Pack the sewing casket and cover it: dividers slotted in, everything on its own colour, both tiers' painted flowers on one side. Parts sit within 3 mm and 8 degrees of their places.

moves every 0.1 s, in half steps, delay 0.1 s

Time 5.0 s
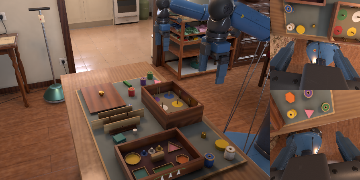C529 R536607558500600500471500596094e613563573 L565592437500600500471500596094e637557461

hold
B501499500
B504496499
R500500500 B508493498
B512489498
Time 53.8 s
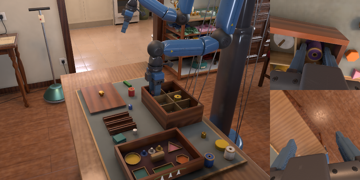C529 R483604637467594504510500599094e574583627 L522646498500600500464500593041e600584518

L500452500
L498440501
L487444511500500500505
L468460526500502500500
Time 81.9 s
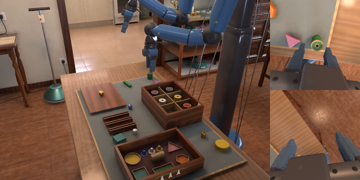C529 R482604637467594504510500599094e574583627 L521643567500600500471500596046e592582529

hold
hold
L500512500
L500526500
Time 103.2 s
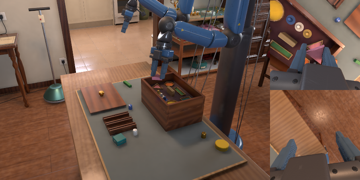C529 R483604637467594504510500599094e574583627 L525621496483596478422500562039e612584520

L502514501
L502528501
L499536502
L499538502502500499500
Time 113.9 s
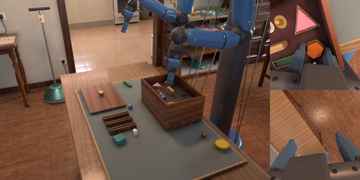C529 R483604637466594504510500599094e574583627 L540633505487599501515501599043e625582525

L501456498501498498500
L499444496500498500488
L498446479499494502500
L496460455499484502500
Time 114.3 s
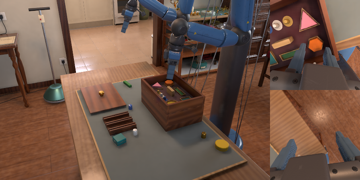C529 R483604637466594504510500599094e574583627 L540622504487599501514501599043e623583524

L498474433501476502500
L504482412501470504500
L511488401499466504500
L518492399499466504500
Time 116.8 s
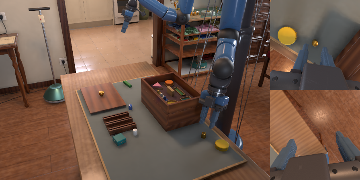C529 R483604637466594504510500599094e574583627 L568646437481596480427500568031e609584523

L492534492
L492540492498500499500
L495536495
L498524499
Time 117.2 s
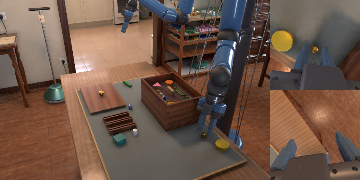C529 R483604636467594504510500599094e574583627 L567654435481596479427500568031e608584520

L500512500
L502504501
hold
L500500500500500500483
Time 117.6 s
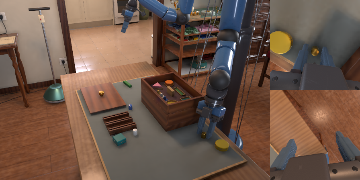C529 R483604637466594504510500599094e574583627 L567656435481596479427501568031e608584519

L500500500
hold
hold
hold
hold
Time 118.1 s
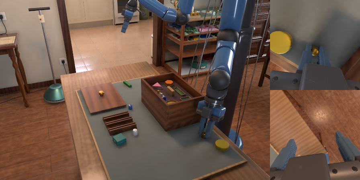C529 R483604637466594504510500599094e574583627 L567657435481596479427501568018e608584520

hold
L500500500500500500495
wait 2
L499480502
L497458503500498500500
L490436512500494500500
L482418520500490500500
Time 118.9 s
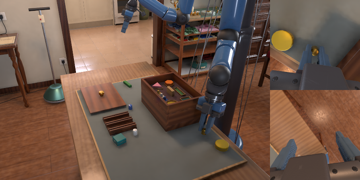C529 R483604636466594504510500599094e574583627 L566650436482596479426501567018e608584521

L475408528502486501500
L472406534502484501500
L471408536500482500500
L469412537500482500500
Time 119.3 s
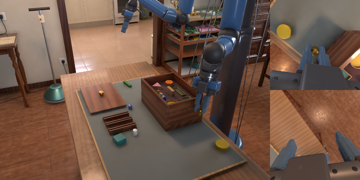C529 R483604637466594504510500599094e574583627 L561630442484596477419501559018e610584524

L462430546502478501500
L454452554502474501500
L444474565500468500500
L438492574500464500500
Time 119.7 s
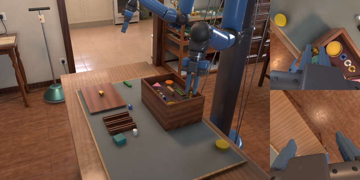C529 R483604636466594504510500599094e574583627 L552616453489596474409501542018e611584523

L435504577502462501500
L434510579502462501500
L435516577502462501500
L440520573501464502500
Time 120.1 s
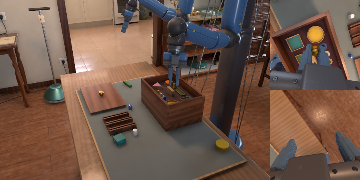C529 R483604637466594504510500599094e574583627 L537617471497596472401501514018e609584520

L447520564499470502500
L458518553500476500500
L471512536502482501500
L481508522502488501500
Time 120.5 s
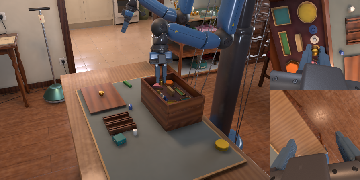C529 R482604637467594504510500599094e574583627 L527621484503596471400500492018e602584518

hold
L499500502
hold
L500500500
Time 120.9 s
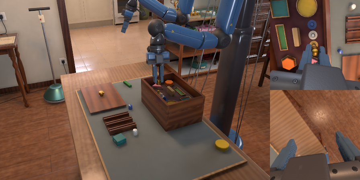C529 R483604636466594504510500599094e574583627 L525622486504596472401500489018e599583518

L500502500
L500516500
L502530501
L502534499
L501530498
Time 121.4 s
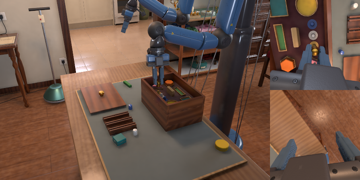C529 R483604637467594504510500599094e574583627 L525625486504596472401501489018e600584518

L500524500
L499520502
L500518500
L502516501
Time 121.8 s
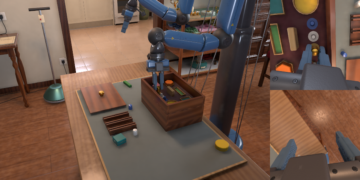C529 R483604636466594504510500599094e574583627 L525631486504596472401500489018e601584518

L502510501
hold
hold
L500500500500500500510
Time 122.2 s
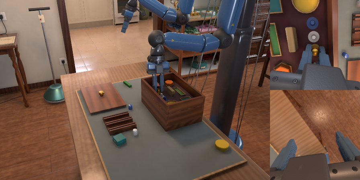C529 R483604637466594504510500599094e574583627 L525634486503596472401500489018e601584519

L500500500500500500508
hold
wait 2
L500500500
L500490500
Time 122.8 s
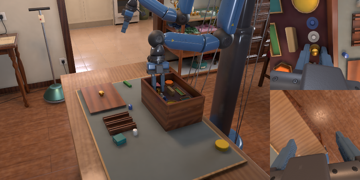C529 R483604637467594504510500599094e574583627 L525634486503596472401500489026e601584519

L500472500
L501454498
L501440498
L510440488500500500536
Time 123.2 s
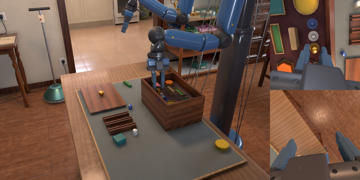C529 R483604637466594504510500599094e574583627 L525628486503596472401500489026e601584518

L525454472502500501500
L543472452504502499500
L556484435504502499500
L565490425504502501500
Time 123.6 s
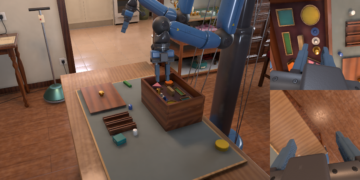C529 R482604637467594504510500599094e574583627 L530618479503596474401500490040e602584518

L566492421504502501500
L568496421504502499500
L566498421504502499500
L565504423502502499500
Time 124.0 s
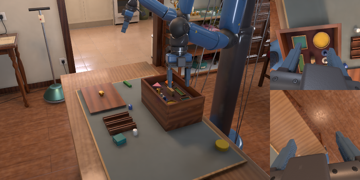C529 R483604636466594504510500599094e574583627 L545616462502598478400500491062e606584519

L563512422502502501500
L560528425504504501500
L556546433
L553560438502502499500
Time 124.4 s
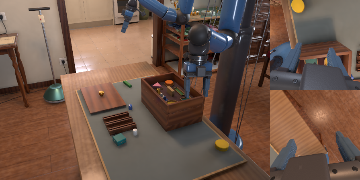C529 R483604637466594504510500599094e574583627 L559619445501598481400499494062e606584517

L550568439502502499500
L550570441502502499500
L547570443502502501500
L542562447502502501500
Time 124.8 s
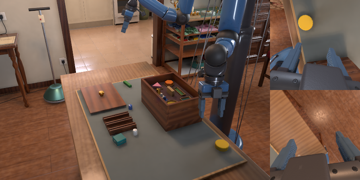C529 R483604637466594504510500599094e574583627 L571633432501599484400500495062e605584513

L535552456
L528540468500500500500
L518528480
L509514490501500498500
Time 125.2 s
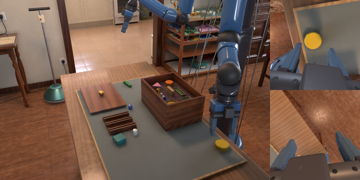C529 R483604636466594504510500599094e574583627 L579645422500599486400499496062e604583507

L503504497
L500500500500500500500
L500500500
hold
L500508500
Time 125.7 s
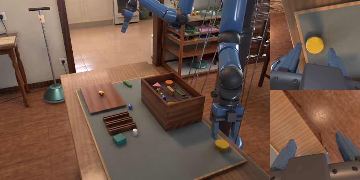C529 R483604637466594504510500599094e574583627 L580647421501599486400500496062e603583505

L498520499
L498528499
L500534500
L500532500
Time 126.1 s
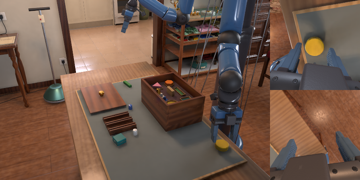C529 R483604637466594504510500599094e574583627 L580651420501599486400500496062e603582504

L500522500
L500510500
hold
L500500500
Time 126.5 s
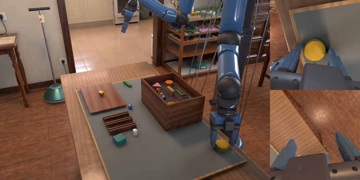C529 R483604636466594504510500599094e574583627 L580657421501599486400500496062e603582504

L500500500500500500483
hold
hold
hold
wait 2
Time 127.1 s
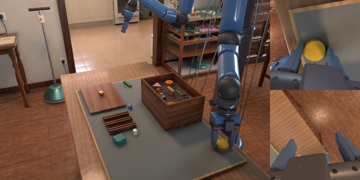C529 R483604636466594504510500599094e574583627 L580657420501599486400500496049e603582504

hold
L500498500500500500495
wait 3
L499482502
L496464505500502500500
L483444516500506500500
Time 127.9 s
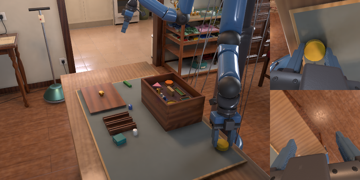C529 R483604636466594504510500599094e574583627 L580655421501599486400500496048e603582504

L469430529500510500500
L460426541500512500500
L452426547502514501500
L449428550502516501500
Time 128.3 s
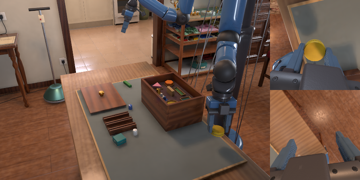C529 R483604636466594504510500599094e574583627 L574641426500599485400500503048e604583509

L447430549502516501500
L447432549502516501500
L444436551500516500500
L441450554500518500500
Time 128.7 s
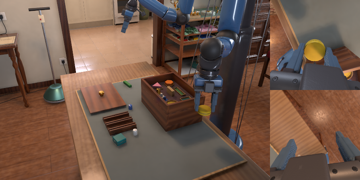C529 R483604637466594504510500599094e574583627 L562625437498599486401500515048e604584513

L441468556502518501500
L438490559502520501500
L435510561502520501500
L441518554502516501500
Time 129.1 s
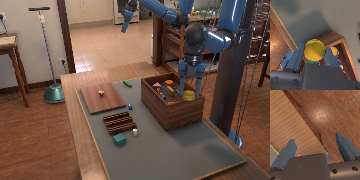C529 R483604637466594504510500599094e574583627 L549617450496599486404500529048e603584514

L455518543500514500500
L469514529499510502500
L481510517501506502500
L492504508
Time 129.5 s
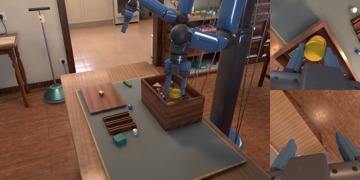C529 R482604637467594504510500599094e574583627 L539621460495599487408500539048e602584515

hold
hold
L500500500
L499502502
L502514501
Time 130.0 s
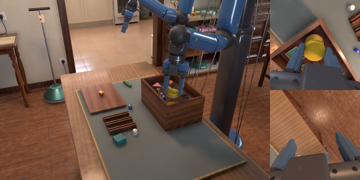C529 R483604636466594504510500599094e574583627 L538622461494599488408499540048e602584515

L502528501
L502536501
L502538501
L500532500498500499500
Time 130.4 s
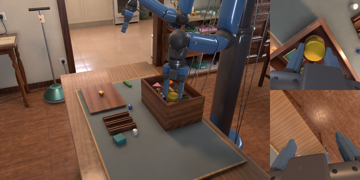C529 R483604637466594504510500599094e574583627 L538627461494599488408500540048e603584516

L500522500
L500516500
L500512500
hold
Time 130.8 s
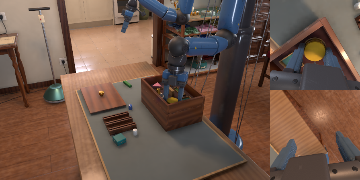C529 R483604637466594504510500599094e574583627 L538633461494599487408500540048e604584517

hold
L500500500500500500510
L500500500500500500509
hold
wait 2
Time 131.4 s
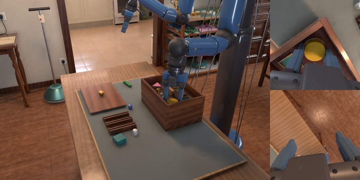C529 R483604637466594504510500599094e574583627 L538634461494599487408500540053e604584517

hold
L500498500
L500482500
L500462500
L498446501
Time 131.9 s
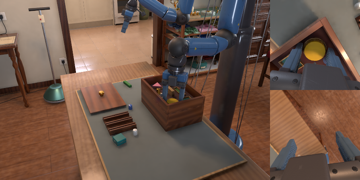C529 R483604637467594504510500599094e574583627 L538632461494599487408500540057e604584517

L492440506500496500474
L474450518498488499500
L452468530498480501500
L430480543496470501500
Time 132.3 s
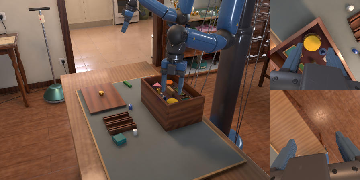C529 R483604637466594504510500599094e574583627 L535620463495599486407500536057e601584515

L419490552494464500500
L416496555493464502500
L416502555493464502500
L418508556493464502500
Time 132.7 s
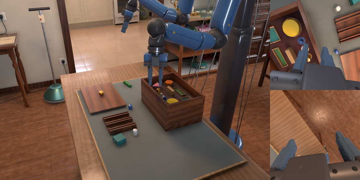C529 R483604636467594504510500599094e574583627 L518618474498598480401501511031e591582513

L423514553494464500500
L436532542496470501500
L450550532496478501500
L464572525498484501500
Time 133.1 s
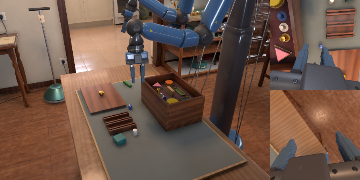C529 R483604637466594504510500599094e574583627 L501622485504597475401501485031e576578514

L472584519499486502500
L477578514499490502500
L482564512498492501500
L489546509500494500500
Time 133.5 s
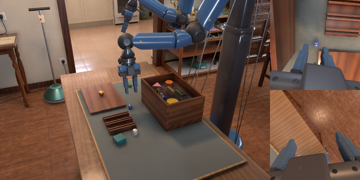C529 R483604637466594504510500599094e574583627 L494639490507596474403500474031e568575515

L492526506
L497512503499498502500
hold
hold
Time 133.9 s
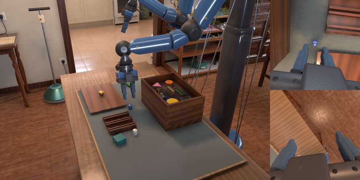C529 R482604637467594504510500599094e574583627 L492646491508596473404500471031e565573515

hold
L502514492
L504530487
L503536488
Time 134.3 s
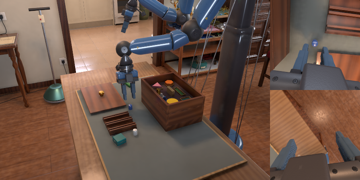C529 R483604637466594504510500599094e574583627 L492647490508596473404500471031e565573515

L502538492
L503530497501500498500
L502520499
hold
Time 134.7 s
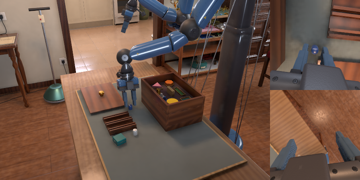C529 R483604636466594504510500599094e574583627 L493655489509596473404501470031e562571514

hold
hold
L502500501500500500483
hold
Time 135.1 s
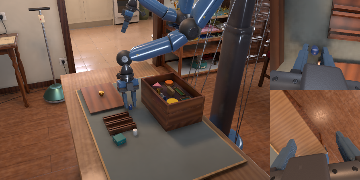C529 R483604637466594504510500599094e574583627 L493656488509596473404501470031e561571514

L500500500
hold
hold
hold
L500482500500502500495
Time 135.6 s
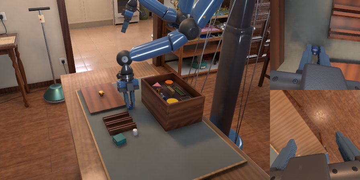C529 R483604637466594504510500599094e574583627 L493656488509596473404501470018e561571514

L502462499
L514438494
L526420489500502500500
L535412485500504500500
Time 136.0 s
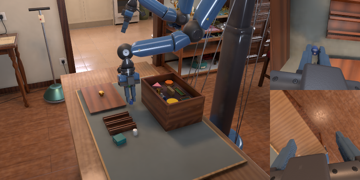C529 R482604637467594504510500599094e574583627 L494646488508596473404500472018e566574514

L543410481500506500500
L545412479501506498500
L548416478499506498500
L553432473499508498500
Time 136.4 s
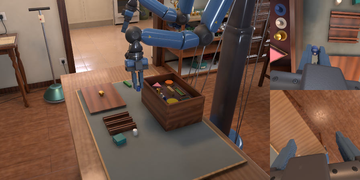C529 R483604637466594504510500599094e574583627 L504626484506596473403500476018e577578514

L562452470501508498500
L574478467500510500500
L581500462498510499500
L574512467499508498500
